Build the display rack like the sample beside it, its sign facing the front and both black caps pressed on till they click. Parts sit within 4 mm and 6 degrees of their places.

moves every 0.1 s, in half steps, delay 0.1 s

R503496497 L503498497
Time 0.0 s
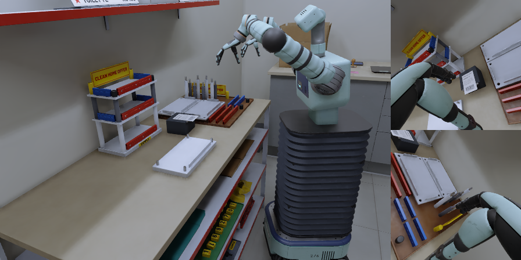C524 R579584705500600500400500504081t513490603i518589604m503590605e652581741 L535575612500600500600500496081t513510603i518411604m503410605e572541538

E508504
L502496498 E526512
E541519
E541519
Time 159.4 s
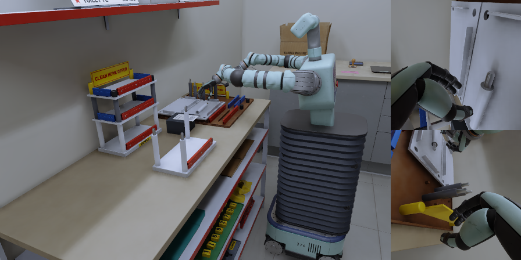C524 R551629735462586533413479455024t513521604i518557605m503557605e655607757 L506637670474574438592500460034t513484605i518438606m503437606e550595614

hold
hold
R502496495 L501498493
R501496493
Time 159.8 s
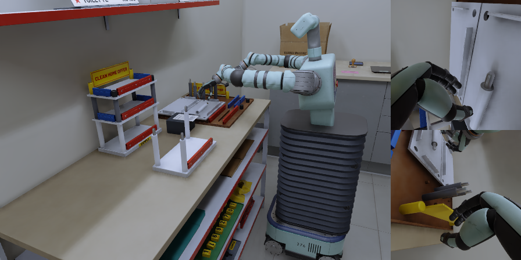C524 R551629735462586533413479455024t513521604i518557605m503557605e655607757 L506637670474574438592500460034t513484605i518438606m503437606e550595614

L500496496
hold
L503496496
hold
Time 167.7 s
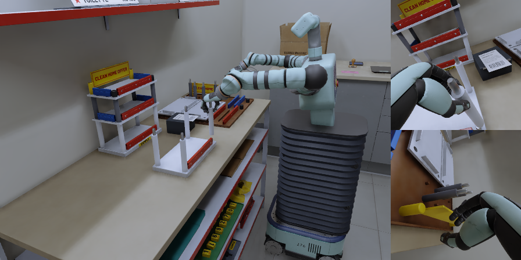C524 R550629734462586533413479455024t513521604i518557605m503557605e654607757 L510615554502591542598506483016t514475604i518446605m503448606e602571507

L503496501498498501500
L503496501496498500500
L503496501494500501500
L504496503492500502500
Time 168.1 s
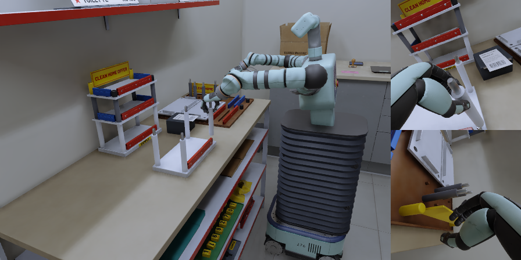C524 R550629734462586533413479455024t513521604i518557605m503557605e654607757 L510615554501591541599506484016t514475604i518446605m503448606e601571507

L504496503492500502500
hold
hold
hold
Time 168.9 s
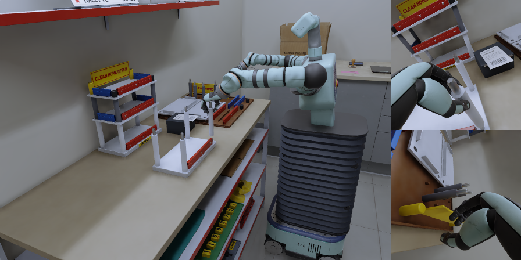C524 R550629734462586533413479455024t513521604i518557605m503557605e654607757 L510615554501593536598506483016t514475604i518446605m503448606e601570508

hold
hold
L504496498
L503498496498500501500
L503502496
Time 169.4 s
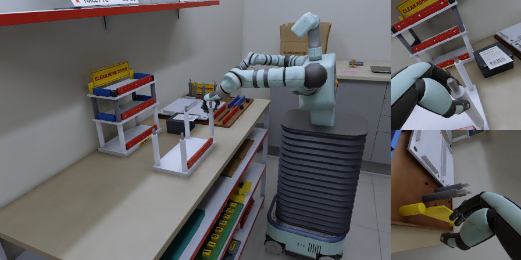C524 R550629734462586533413479455024t513521604i518557605m503557605e654607757 L510615555501593536598506483016t514475604i518446605m503448606e601570508

L504506498
L503506501
L503506501
L502508499
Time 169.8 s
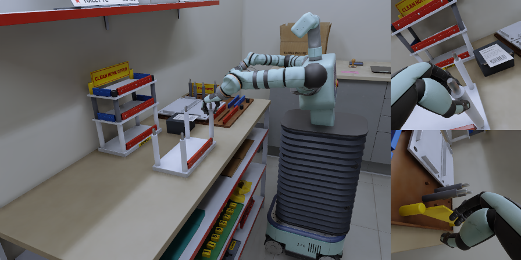C524 R550629734462586533413479455024t513521604i518557605m503557605e654607757 L510617554500594535598506483016t514475604i518446605m503448606e601570508

L502508499t500489497i499509498m501503499
L503506501t500488496i499510497
L503506501t501486496m501504499
L503506501
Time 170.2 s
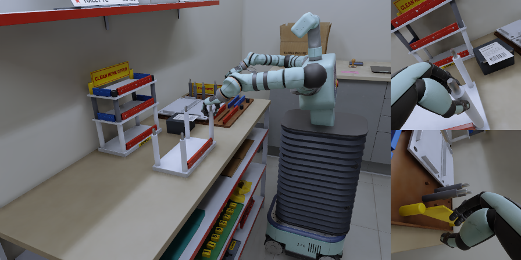C524 R550629734462586533413479455024t513521604i518557605m503557605e654607757 L510619554500594535598506483015t513475604i518446606m504447606e601570508

L504506500
L504508500m500504498
L502508499
L502506499
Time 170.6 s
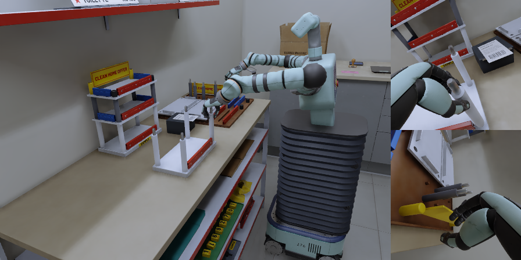C524 R550629734462586533413479455024t513521604i518557605m503557605e654607757 L510622554501594535598506483015t513475604i518446606m504448606e601570508

L503506501
L503504501
hold
Lt501488496i499509497m500503499
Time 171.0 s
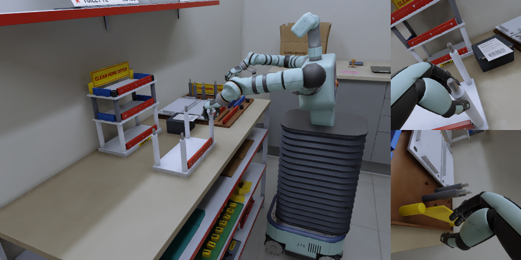C524 R550629734462586533413479455024t513521604i518557605m503557605e654607757 L510623554500594535598506483015t513475604i518446605m504448605e600570508

Lt501491497i499507497m500502499
hold
Rt500504500i500496500m500496500 Lt501495499i500504499m500501500
Rt501514497i500493498m500495498 Lt500499500i500500501m500501500
Rt500502500i500499500m500498500 Lt500501500i500499500m500499500
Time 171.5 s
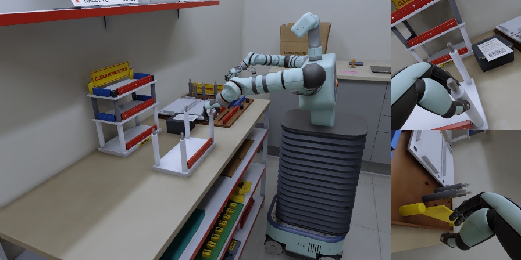C524 R550629734462586533413479455023t513521604i518557605m503557606e654607757 L510624554500594535598506483016t513475604i518446605m503448605e600570508

Rt500508498i500495499m500497499 Lt500501500i500499500m500498500
Rt502521491i499486495m501492497 Lt500502500i500498500m500497500
Rt500499500i500501500m500499500 Lt500502500i500497500m500497500
Rt501512496i500493498m500495499 Lt500507500i500493500m500493500
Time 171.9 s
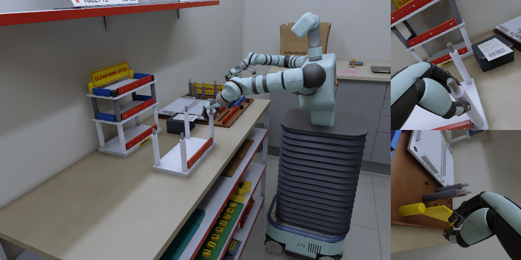C524 R550629734462586533413479455006t513532602i517549604m503552604e654607757 L510624554500594535598506483020t513477605i518444606m503446605e600570508

Rt499487504i501507503m500505502 Lt500506500i500495500
hold
hold
hold
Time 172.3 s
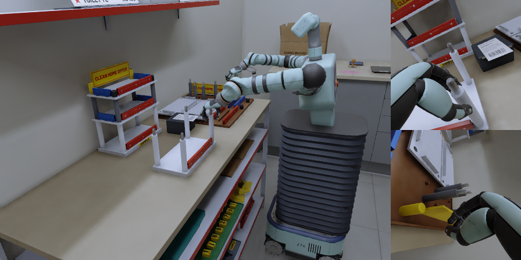C524 R550629734462586533413479455008t513531603i518551605m504552605e654607757 L510624554500594535598506483031t513483605i518439606m503439605e600570508

hold
hold
hold
L503484501
R501498497500498500500 L503464501
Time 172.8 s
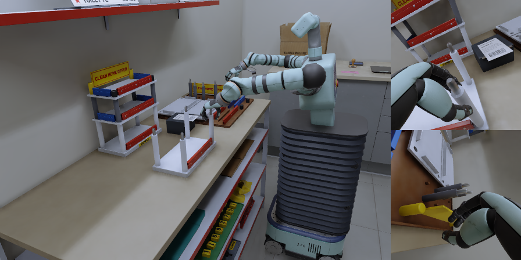C524 R550629734462586533413479455016t513525604i518553605m504554605e654607757 L510624554500594535598506483032t513483605i518439606m503439605e600570508

R502500495499496498500 L503450507498504501500
R502500495498494496500 L503442521497510504500
R501500493500490496500 L502456537496520506500
R499502489500488496500 L500490555495528509500
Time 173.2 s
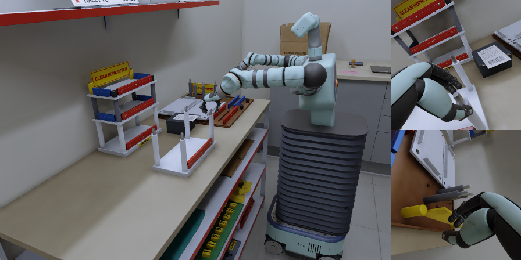C524 R550630733463587532414480452016t513525604i518553605m504554605e654607757 L510614556501594534598507480032t513483605i518439606m503439605e601570508

R498502487500488496500 L501512566494532510500
R498504487499488494500 L502520568492534511500
R499504485499486494500 L502520568493534512500
R499502485499486494500 L503518567494534512500
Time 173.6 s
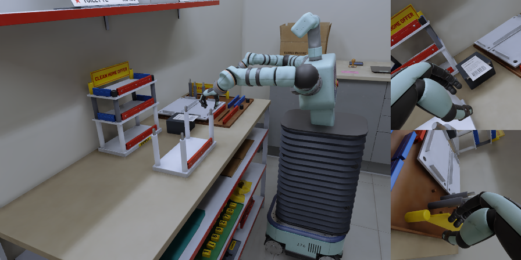C524 R550631731463589528418484445016t513525604i518553605m504554605e652606757 L510615570501596529590512457032t513483605i518439606m503439605e593571510

R500502487499486494500 L503518567494532512500
R500504487499486494500 L503518567494532512500
R500504487499488494500 L503518565494534510500
R499504489499488494500 L501518566494534510500
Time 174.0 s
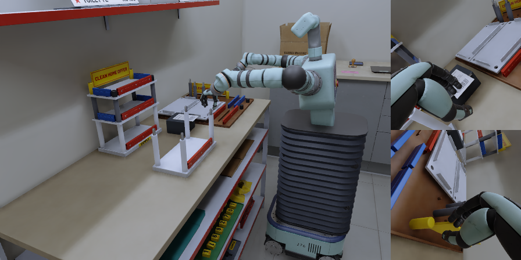C524 R549633727465591524424488436016t513525604i518553605m504554605e649606756 L510620585500597524574516435032t513483605i518439606m503439605e584572513

R499502489500490496500 L501518566494532512500
R500500491500492496500 L503518565494532512500
R502500495 L504514554494528510500
R503500496499496498500 L505508538496520506500
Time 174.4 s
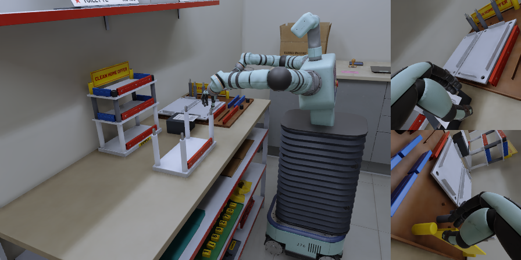C524 R548634725467592521429491430016t513525604i518553605m504554605e647606755 L510625599497598519554518418032t513483605i518439606m503439605e573574519

R503498496 L504504522498510505500
L502500508499504503500
hold
hold
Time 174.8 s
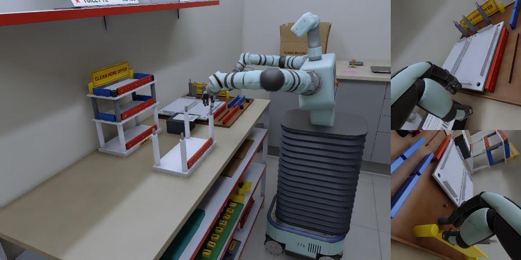C524 R548634724468593520430491429016t513525604i518553605m504554605e646607755 L510627605496598517545517412032t513483605i518439606m503439605e569575522

hold
L503496501
hold
R504498503
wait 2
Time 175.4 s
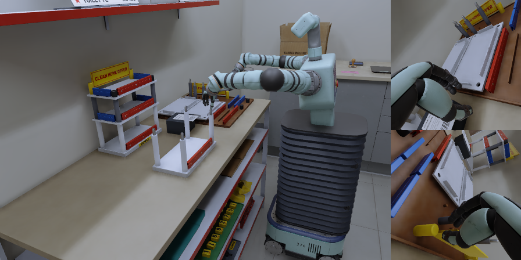C524 R548634725468593520430491429016t513525604i518553605m504554605e646607755 L510627605496598517544517412032t513483605i518439606m503439605e568575522

hold
B501504500
B504516500
R500496496 B508531500
B511542500
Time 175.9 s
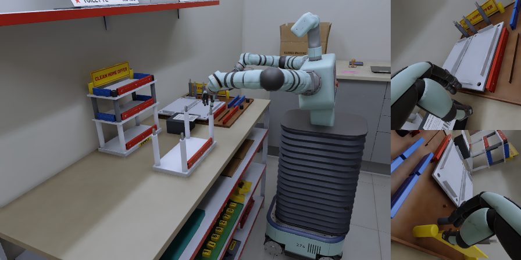C524 R548634724467592520430490429016t513525604i518553605m504554605e644607753 L509626604495598517544517412032t513483605i518439606m503439605e566575520

B512548501
B512547501
B510538500
B506524500
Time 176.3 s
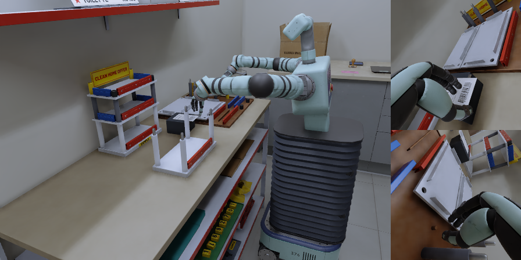C524 R532634705468593520430492429016t513525604i518553605m504554605e631607737 L493628586496598518545517412032t513483605i518439606m503439605e553575504

hold
hold
hold
hold
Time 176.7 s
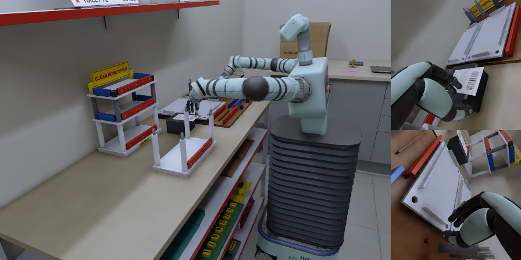C524 R530634702468592520430491429016t513525604i518553605m504554605e628606733 L491627582496598517545517412032t513483605i518439606m503439605e549575499

hold
hold
hold
hold
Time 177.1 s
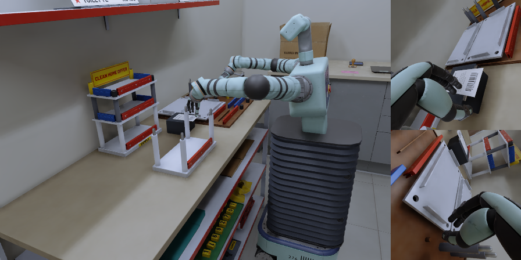C524 R529634701468593520430491429016t513525604i518553605m504554605e627607732 L490627582496598517545517412032t513483605i518439606m503439605e550575500

hold
hold
R499498498500498500500 L502500514499508503500t500495500i500505500m500504500
R496498495501496497500 L501504530496516506500t500494500i500506500m500505500
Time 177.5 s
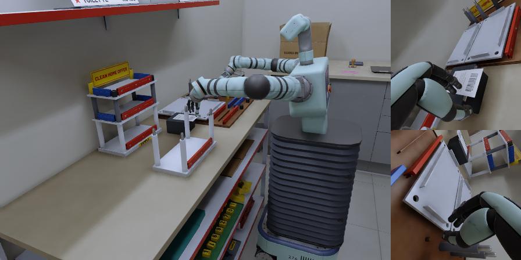C524 R530634702468592520430491429016t513525604i518553605m504554605e627607732 L491627582496598517545517412032t513483605i518439606m503439605e550575499

R493498495500492496500 L501506548495524509500i500506500m500505500
R492500493500490496500 L502508564494530510500t500495500i500505500m500505500
R490502494499488494500 L502510568492534511500t500498499i500503499m500501499
R489500490499484494500 L502510570493534512500t500494498i500505498m500503499
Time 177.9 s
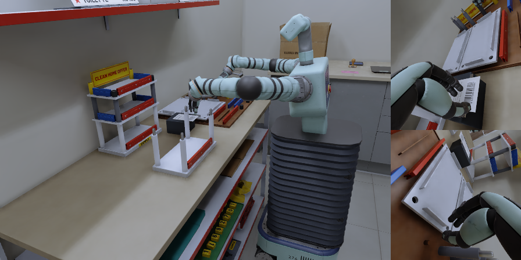C524 R528635700469593519434493425016t513525604i518553605m504554605e624607731 L490629592493599514528516405021t513478605i518445606m503444605e542578506

R488500488499484494500 L504510569494534512500t499500500i500501500m500501500
R488502488500484491500 L503510567494534512500t500496500i500503500m500502500
R488500488500484491500 L503510567494534512500t500493498i500505499m500503499e460516566
R486500489501484493500 L504510569493534512500t500500501i500499500m500500501
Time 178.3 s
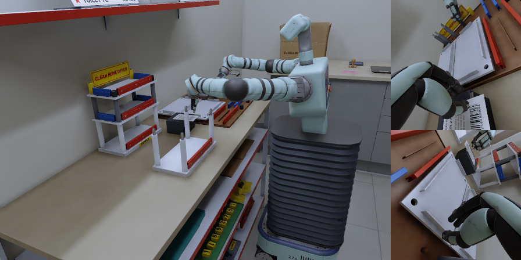C524 R524636698473595514443496418016t513525604i518553605m504554605e617607729 L490632607488599512500512401015t513475604i518448605m503446605e532582518

R486502489499484494500 L504508569493534512500m500499501
R489502490499486494500 L503508567494534512500
R492508493500490496500 L503510567494534512500
R497516495500494496500 L503512563494532512500t500501500
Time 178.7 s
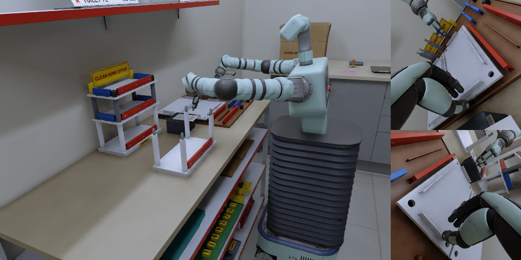C524 R521637696477597511454499411016t513525604i518553605m504554605e610607725 L490635623483598510473505404015t513474605i518448605m503446606e525586533

R500514496501496497500 L502518541495522509500
R502508499 L502524519498510505500
R502502499 L504516505
hold
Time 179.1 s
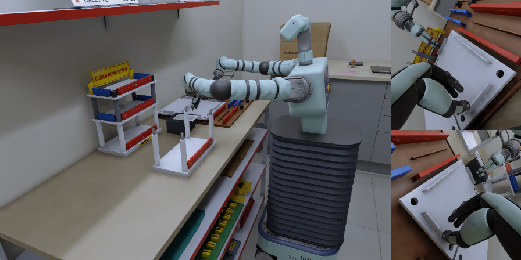C524 R520640695479597511457500410016t513525604i518553605m504554605e608608724 L490640633479597510456500410016t513475605i518447605m503446606e522590545

hold
R504498498
hold
hold
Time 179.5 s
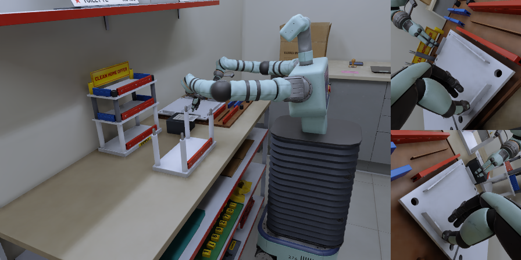C524 R520641695478597511457500410016t513525604i518553605m504554605e609609724 L490640633478597510456500410016t513475605i518447605m503446606e522591545

hold
L501498497
R501496497
hold
L502496499
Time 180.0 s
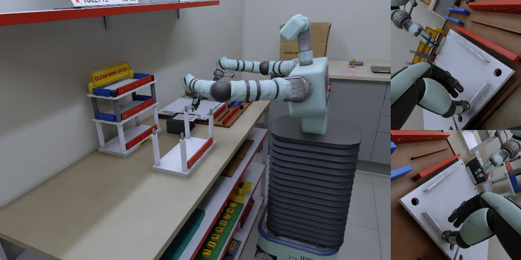C524 R520641695478597511457500410016t513525604i518553605m504554605e608609724 L490641633478597510456500410016t513475605i518447605m503446606e522591545

hold
hold
R504508498 L502508499
R503520496498500501500 L501520497
R501524497 L502524499e499512507
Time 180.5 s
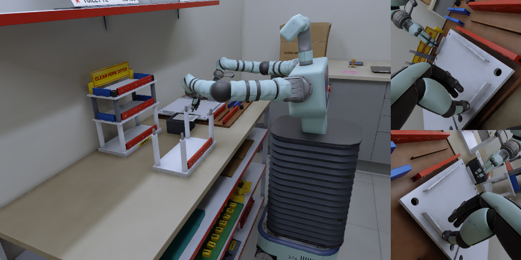C524 R520642695478597511457500410016t513525604i518553605m504554605e609609724 L490642632478597510456500410016t513475605i518447605m503446606e522591545

R500522500 L502522499e498510510
R502520499 L504520498
R504514498 L504514498
R504506498 L502506499
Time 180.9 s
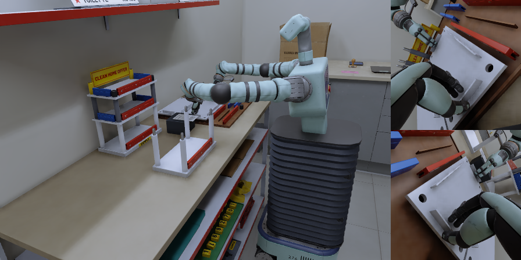C524 R520647695478597510457499410016t513525604i518553605m504554605e609612723 L490647632478597510457500410016t513475605i518447605m503446606e522593545

hold
hold
Rt500502500i500497500m500498500 Lt500496500i500502501m500504500
Rt500504500i500495500m500496500 Lt500494500i500504501m500506500
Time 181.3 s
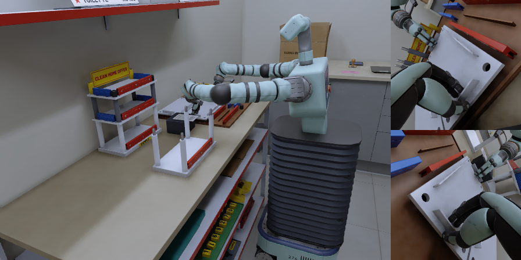C524 R520648695478597510457499410016t513525604i518553605m504554605e609613723 L490648632478597510456500410016t513475605i518447605m503446606e522594545

Ri500494500m500495500 Li500505500
Rt500504500i500494500m500495500 Lt500495500i500507500m500506500
Rt500504500i500494500m500495500 Lt500495500i500508500m500506500
Ri500499499m500495500 Lt500495500i500502500m500506500
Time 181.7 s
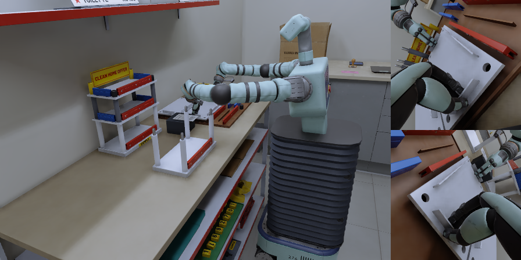C524 R520648695478597510457499410007t513529604i518548606m504549605e609613723 L490648632478597510456500410005t513469605i518451606m503453606e522594545

Rt500504500i500500499m500495500 Lt501493497i499507497m500502498
Rt499500500i500499499m500497500 Lt501492497m500502498
R500494500t500507498i499492498m500499499 L502494499t501489496i500508498m501505497
R502478499t501508497i499491498 L504476498t501488496m501506498
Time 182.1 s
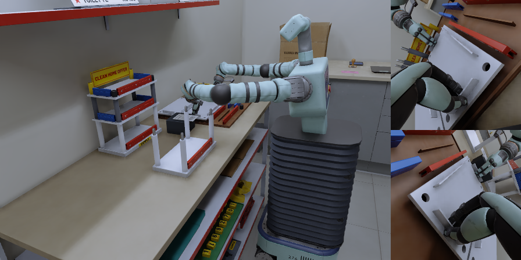C524 R520648695478597510457499410003t513531605i518547605m504544606e609613723 L490648632478597510456500410000t513467604i517455605m503455605e522594545

R505456497t501510497i499491498m500498498 L505456497t501488496i500508498
R518436491501500502500t501510496i500492497m500497498 L518436491t501487495i499509496m500506497
R532424484t501510496i500491497m500496498 L532424484t501485495i498509496m500506497
R540422481t501512495i499490496 L541422480t501484494i498509496m500507497e509458473
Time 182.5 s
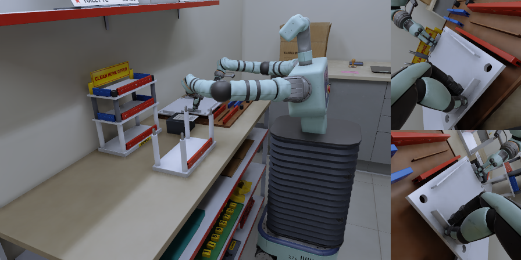C524 R522639694478597510456500410000t513533604i518544605m504545605e610609724 L492638631478597510456500410000t513467605i519456606m504456605e523590543

R541426480t501513495m500496498 L541424480t501483494i498510496e512456474
R541426480t501514495i498489496 L541426480t502482493i499511496e513458476
R541426480 L541428480t502481492i499512495m501508496e512464479
R540426481t502516494i500488495m500495498 L541428480e514464478
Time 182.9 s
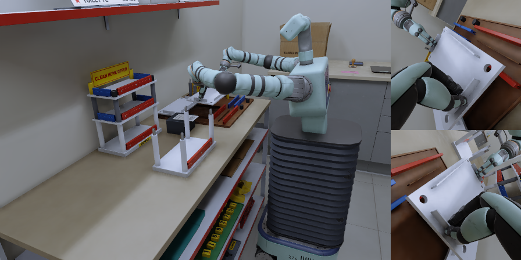C524 R531623689477597511456500410000t513533604i516543606m504544604e615600728 L501623627478597510457500410000t513466605i517456606m503456606e526580536

R540426481t502517493i500487494 L540426481t502480491i500513494m501509495
R541424480t502519493i500486494m500494498 L541424480t502479490i501514494
R541430480t502520491 L541430480t503478490
R533442486t502521491i497485493m501494497 L532442484t502476489m500510495
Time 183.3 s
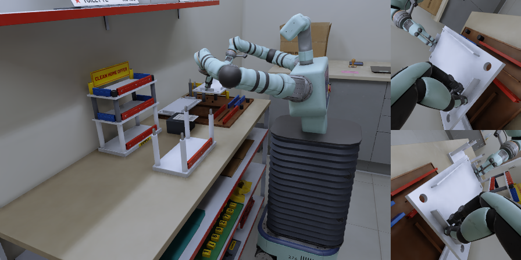C524 R539607685477597511456500410000t513533604i518543606m503543605e619591730 L509607623478597510457500410000t514466605i519456606m505456606e529572530

R522458490 L522458490i498516493
R511478495t503522490i501483492 L511476495t502475488i499517492m499511494
Rt503523489m500493496
R502496499t503524488i499482491 Lt503473486
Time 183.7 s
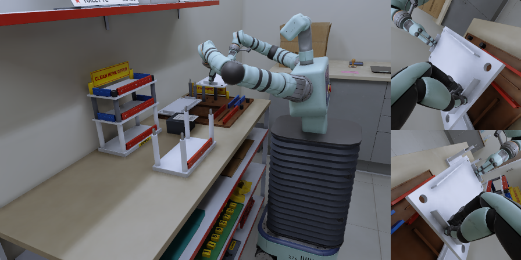C524 R543600684478597510456500410000t513533604i517542606m504543605e621586730 L513600621478597510456500410000t513466605i519457606m504456606e532568528

hold
Rt503526487i499481490 Lt504471485i497518491
Lt504470484m503511494 B500504500
Rt503527486i498480489m501492496 Lt504469483i497519490m503512493 B499512500
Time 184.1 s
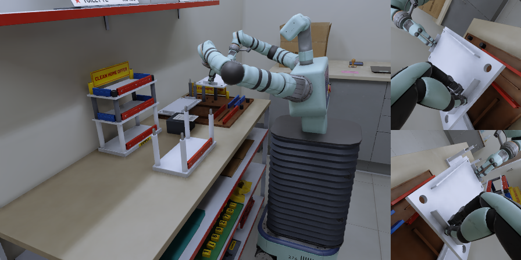C524 R543600684478597510457499410000t513533604i517542605m503543605e621586730 L513600621478597510456500410000t513466605i518457606m501457606e532568528

Rt503528485i498479489 B498520500
Rt503529484i498479488 Lt504468482i498521489 B498527500
Rt504530483i497478488m502491495 Lt504467481m501513492 B497535500
B496542500
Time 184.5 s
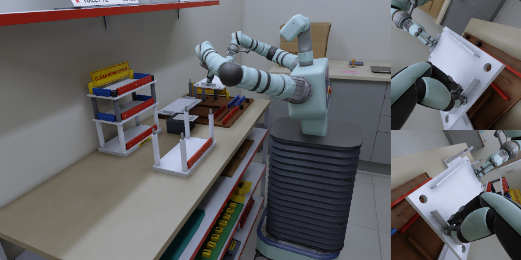C524 R540600675478597510457499410000t513533604i518542605m502543605e618585723 L510600612478597510456500410000t513466605i518457606m504456606e529568520

Rt504531482i497477487 Lt505466479i498522487m500514491 B496548500
Rt504532481i497476485 Lt505465478i498523487 B496554500
B495558500
B495562500
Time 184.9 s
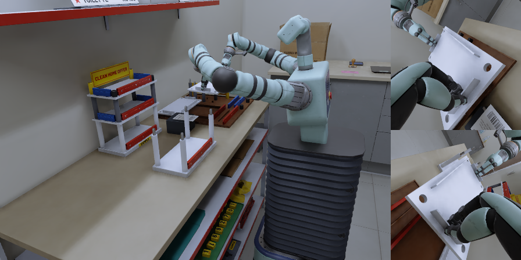C524 R532600654478597510456499410000t513533604i518542605m505543605e610586703 L502600591478597510456500410000t513466604i518457606m504456605e521568501

B495565500
B494568500
B494569500
B494569500
